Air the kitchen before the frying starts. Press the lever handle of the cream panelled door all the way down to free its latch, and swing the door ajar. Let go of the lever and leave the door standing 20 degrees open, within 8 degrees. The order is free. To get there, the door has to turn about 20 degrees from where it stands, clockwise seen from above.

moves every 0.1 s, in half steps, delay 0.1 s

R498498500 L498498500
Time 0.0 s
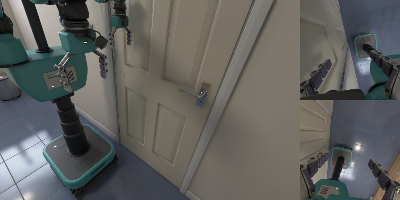C535 R452559356500600500439500421116e369450401 L460558474500600500439500420116e374441494

R498502500 L498502500
R498514500e502518498 L498514500e504516500
R498530502e502536498 L498530500e502534500
R498548502e502552498 L496548500e504550500
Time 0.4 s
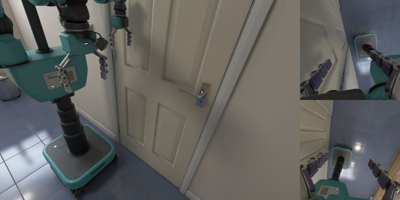C535 R452561356500600500439500421116e369453401 L460561474500600500439500420116e375443494

R496560502e506558496 L496560502e512552498
R496558500e506556496 L496558502e510552498
R498554500e504554496 L498554502e510550498
R498548500e502552498 L498548500e504550500
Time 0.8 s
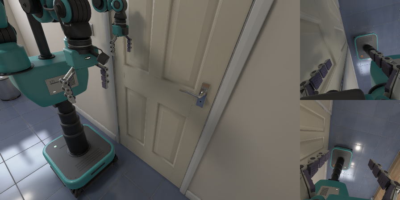C535 R452572356500600500439500421116e370462401 L460571474500600500439500420116e376452494

R498546500e502552498 L498546500e504550500
R496546500e502552500 L498546500e502550500
R498544500e502552500 L498544500e500552500
R498538500e498550502 L498538500e492552502
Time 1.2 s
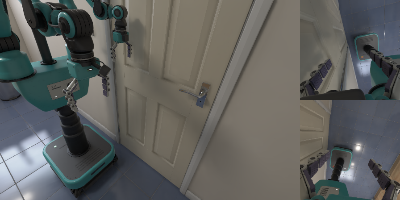C535 R452580356500600500439500421116e370471401 L460580474500600500439500420116e376461494

R498524502e496538502 L496524500e490542502
hold
hold
hold
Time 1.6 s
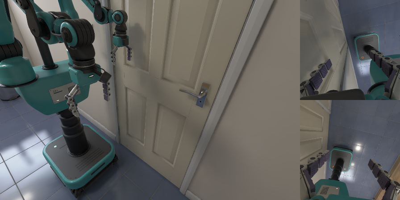C535 R452584357500600500439500421116e369475401 L460583474500600500439500420116e374466494

hold
L500498500
hold
R494496500 L504496494500500498460
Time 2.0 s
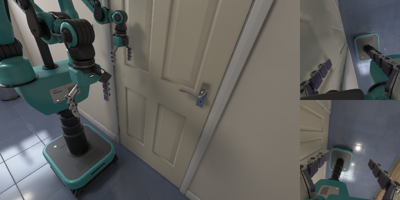C535 R452584356500600500439500421116e369475401 L460583474500600500439500420116e375466494

R484496498 L524498474504500496460
R474496496 L548498450508500494460
R462498494 L572498428512500492460
R454498494 L586498414514500490473
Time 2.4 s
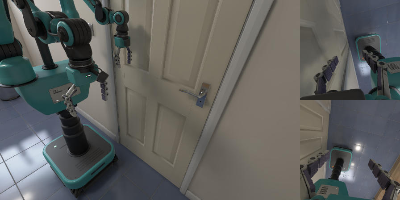C535 R449584356500600500439500420116e367474402 L467583468503600504440505420076e383465493

R448498494 L590498408514500488500
R446498494 L592498406516500486500
R444498494 L592498406516500486500
R446498494 L594498406516500484500
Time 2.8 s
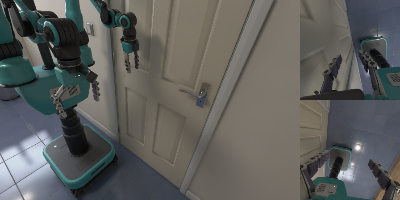C535 R440584355500600500439500421116e361472403 L483583452509599514440517422057e400467484

R446496494 L594498408516500484500
R448496494 L594500408518500484500
R446496494 L594500410520500484500
R446498494 L596500410520500482500
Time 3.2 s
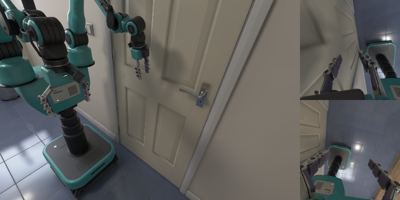C535 R431584354500600500439500421116e356470405 L500584436518595525443531424057e415472471

R446498494 L596500410522500482500
R446498494 L598500412522500480500
R448498496 L598500414526502478500
R448498496 L598502416528502476500
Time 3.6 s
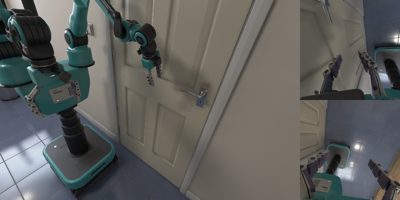C535 R422584352500600500439500421116e351468407 L517584420527588538447547430057e427483457

R448496496 L598502420532502474500
R446496494 L596504428534500472500
R446496494 L586506440536500470500
R446498494 L574506456536500470500
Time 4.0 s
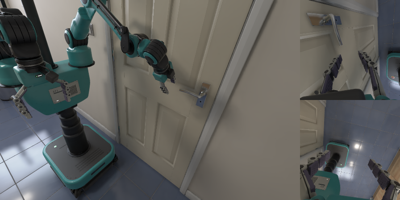C535 R414584351500600500439500421116e346467409 L534586407540574555455567441057e438502442

R448498496 L558506474534502472500
R450498496 L542504490530502474500
R456496498 L528502500526502478500
R464496498 L514502504520500484500
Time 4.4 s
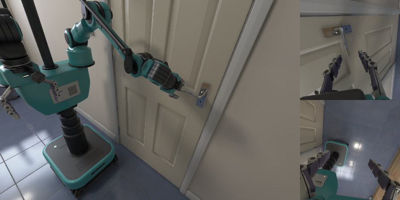C535 R405584350500600500439500421116e342466411 L543587403550555567467583456057e442517433

hold
L502498504
hold
hold
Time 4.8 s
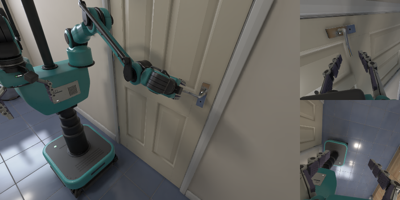C535 R403584350500600500439500421116e341466412 L544587404552550569470587460057e442520432

hold
hold
R498496502 L498496504
R498494504 L498494504
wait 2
R498496502
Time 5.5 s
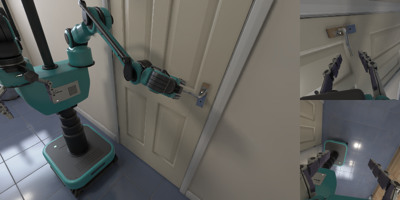C535 R403583350500600500439500421116e340466412 L544587404552550569470586460057e442519432

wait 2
L512510526
L528524548
L544540570
L550544572500502500500
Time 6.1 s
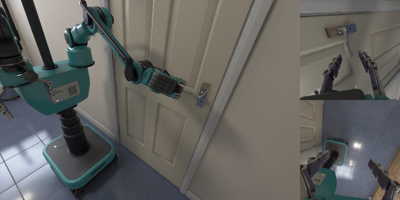C535 R402583350500600500439500421116e340466412 L546590409552550569470587460057e445520434

L544540564
L530528546
L516514526
hold
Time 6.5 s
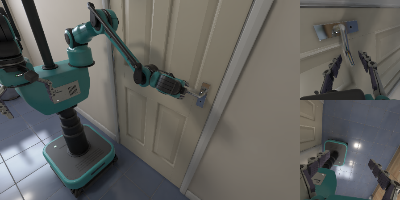C535 R403583350500600500439500421116e340466412 L554597418552550569470587460057e448521437

hold
L498496502500500500460
L498496502500500500460
L498496502500500500460
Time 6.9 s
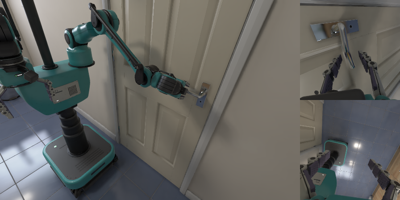C535 R402583350500600500439500421116e340466412 L554597419552550569469587460057e449522438

hold
L498496502500500498460
L498496500500500498481
hold
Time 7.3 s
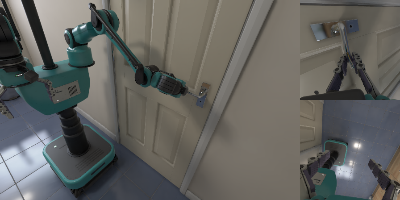C535 R402583350500600500439500421116e340466412 L554597419552550569470587460016e448521438

hold
hold
hold
hold
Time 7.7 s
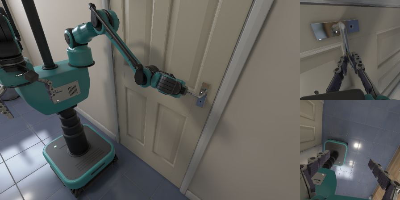C535 R402583350500600500439500421116e340466412 L554597419553550569471587459014e448521438

L500504500494502494500
L500514500486502482500
L502526498478502472500
L504532498474500464500
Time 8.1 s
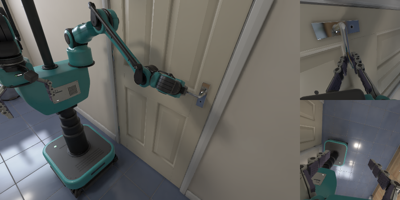C535 R402583350500600500439500421116e340466412 L554598419556550566476586456014e448520438

L508536496472500462500
L510536494470500462500
L512534492468500462500
L514532490468500462500
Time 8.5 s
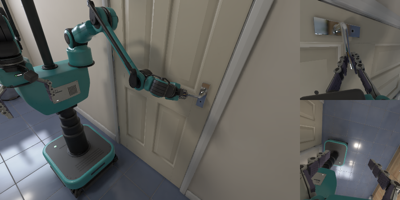C535 R402583350500600500439500421116e341466412 L555604418567546559495581442014e448520438

L516532488468500462500
L518530486468500462500
L520528484468500462500
L522526484470500462500
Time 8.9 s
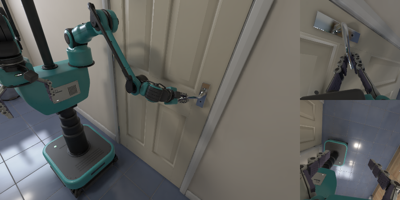C535 R402583350500600500439500421116e341466412 L558609417576539551512570429014e449523437

L522522484472500468500
L518516486478502474500
L508512480482504484500
L496512470488504492500
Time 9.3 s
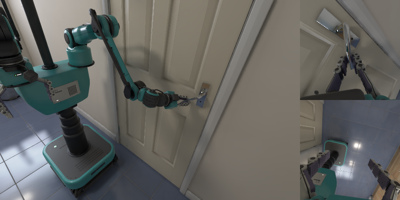C535 R402583350500600500439500421116e341466412 L559611416583531547523557421014e450528436

L480512454492508498500
L462510440496510502500
L444504434504514510500
L428496432514516520500
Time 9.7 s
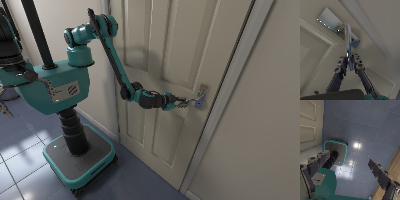C535 R402583350500600500439500421116e341466412 L555611410586531542519556419013e446525433

L418488436522516528500
L410478442526516530500
L408472448530516532500
L408472448530516530500
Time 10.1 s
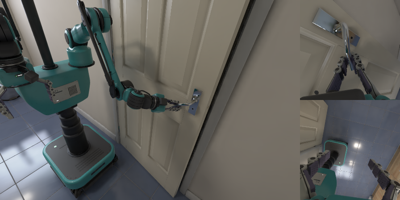C535 R402583350500600500439500421116e341466412 L541609399584539538501569427012e438516430

L410472450532516528500
L410472452532516528500
L414472456534514528500
L422470462534512528500
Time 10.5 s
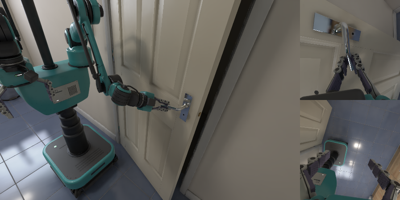C535 R402583350500600500439500421116e341466412 L525604391581546538481580443012e429509428

L434470468536510526500
L446470476536510526500
L462476482530506520500
L474482488522504514500
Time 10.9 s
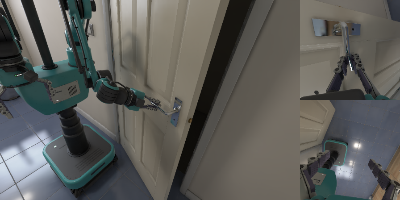C535 R402583350500600500439500421116e341466412 L514599386576549542465586463012e424506427

L486490494512502508500
hold
hold
hold
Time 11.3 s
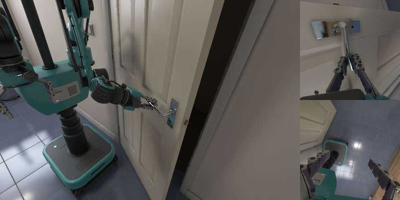C535 R402583350500600500439500421116e341466412 L511598385574550545461587468012e423506427

L498496502500500500500
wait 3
L498496502500500500540
L500496502500500500540
L500496502500500500540
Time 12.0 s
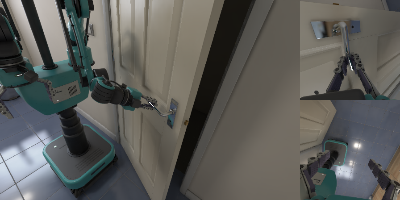C535 R402583350500600500439500421116e340466412 L511598385574550545461587468011e423506427

L500496502500500500540
L498498504500500500529
hold
L490492498502500502500
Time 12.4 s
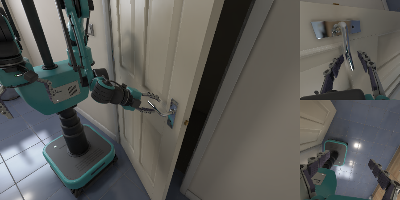C535 R402583350500600500439500421116e340466412 L511598385574550545461587468055e423506427

L472478484
L448462468502500502540
L426448456502500502540
L418442452502500500540
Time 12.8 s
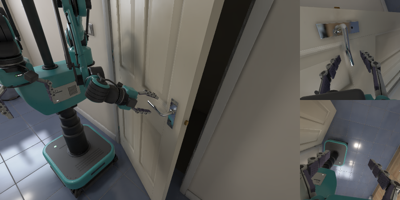C535 R402583350500600500439500421116e340466412 L504593380574550545460586469090e419503427

L424446456500500500526
L442458468
L466474482
hold
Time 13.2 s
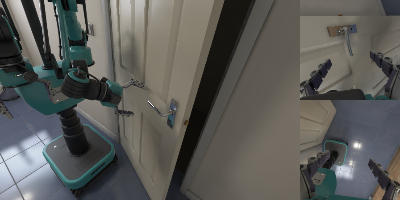C535 R402583350500600500439500421116e341466412 L493586373574550545460586469116e413500426

hold
hold
hold
hold
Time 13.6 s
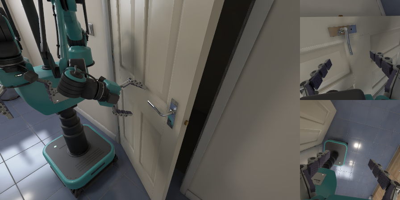C535 R402583350500600500439500421116e341466412 L493585373574550545460586469116e413500426

hold
hold
hold
hold
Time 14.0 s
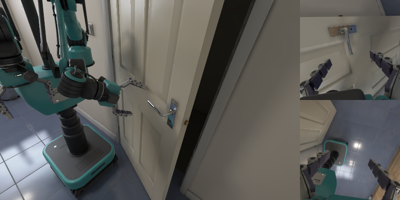C535 R402583350500600500439500421116e341466412 L493585373574550545460586469116e413500426

hold
hold
hold
hold
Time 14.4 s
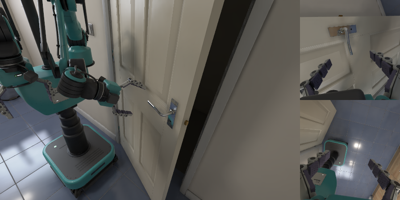C535 R402583350500600500439500421116e341466412 L493585373574550545460586469116e413500426

done
